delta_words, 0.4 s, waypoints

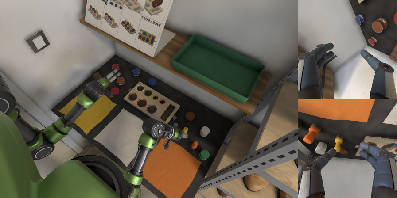R 154 887 350, 27 87 40, -90 9 42, 58, tips 0 -37 145, 12 38 146, -12 38 146. L -190 805 657, 44 30 85, -67 74 8, 67, tips 0 42 146, 12 -42 147, -12 -42 147. Base. Camera 991, 1 85 52, 100 -1 0

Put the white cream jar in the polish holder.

R right 23 up 3 away 2 tipnear 5 ccw 6 open 10t500494501i500504500m500504500 L left 26 up 3 away 37 tipnear 3 ccw 18 tipright 21 close 1t500500500i500501500m500501500 B500500500
